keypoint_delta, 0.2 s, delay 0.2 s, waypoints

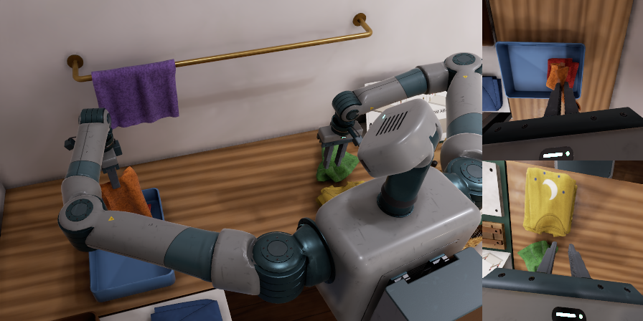R 301 1095 1011, -2 100 5, -97 0 -26, 30. L -397 1067 902, 0 100 0, -42 0 91, 8. Base. Camera 2099, 0 73 68, 100 0 0

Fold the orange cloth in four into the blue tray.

R501500500500501501500501501 L493529530500499503494500510 B500500500
